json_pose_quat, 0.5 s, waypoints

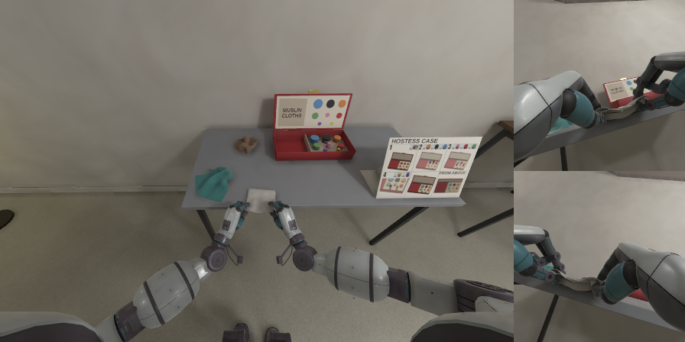R 540 -68 24, 77 47 -43, 49 -1 87, 0, tips 22 45 152, 25 69 154, 9 56 79. L 541 49 22, 77 -46 -44, -50 -1 -87, 0, tips 21 -47 155, 25 -68 156, 9 -56 79. Base. Head 0 48. Camera 126 0 733, 67 0 -74, 0 -100 0
{"right": {"position": [0.540, -0.068, 0.024], "rotation": [0.199, 0.507, 0.676, 0.498], "gripper": 0.000, "thumb": [0.022, 0.045, 0.152], "index": [0.025, 0.069, 0.154], "middle": [0.009, 0.056, 0.079]}, "left": {"position": [0.541, 0.049, 0.022], "rotation": [0.196, -0.514, 0.675, -0.493], "gripper": 0.000, "thumb": [0.021, -0.047, 0.155], "index": [0.025, -0.068, 0.156], "middle": [0.009, -0.056, 0.079]}, "base": [0.000, 0.000, 0.000], "head": [0.000, 0.837]}

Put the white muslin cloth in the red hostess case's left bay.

{"right": {"position": [0.540, -0.068, 0.020], "rotation": [0.198, 0.507, 0.676, 0.497], "thumb": [0.023, 0.054, 0.150], "index": [0.026, 0.061, 0.151], "middle": [0.009, 0.055, 0.079]}, "left": {"position": [0.539, 0.048, 0.017], "rotation": [0.195, -0.515, 0.675, -0.491], "thumb": [0.022, -0.064, 0.149], "index": [0.027, -0.050, 0.150], "middle": [0.009, -0.055, 0.079]}, "head": [0.002, 0.836]}
